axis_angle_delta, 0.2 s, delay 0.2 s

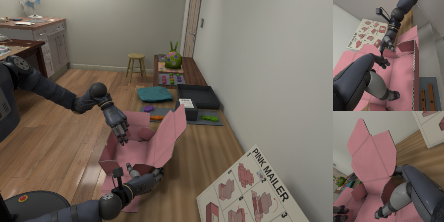R 660 -78 841, -5 98 -20, 100 5 -4, 96, tips 15 -15 122, 21 109 123, 4 110 124, -12 110 120, -27 103 103. L 547 50 876, 33 -3 -94, -48 86 -20, 75, tips 15 -3 125, 23 -94 126, 6 -92 125, -10 -40 66, -21 -39 59. Base. Camera 670 -665 1428, 8 86 -50, 100 -4 8

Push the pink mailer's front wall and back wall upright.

right position: 0.0 0.0 0.0; thumb: 0.0 0.1 0.0; index: 0.0 0.0 0.0; middle: 0.0 0.0 0.0; ring: 0.0 -0.1 0.0; little: 0.0 0.2 -0.1
left position: -2.7 1.8 0.2; rotation: -0.33 -0.10 0.94 17.6; gripper: 7.3; thumb: 0.0 -0.1 0.0; index: 0.0 0.0 0.0; middle: 0.0 0.2 0.0; ring: 0.0 0.0 0.1; little: 0.0 0.0 0.0
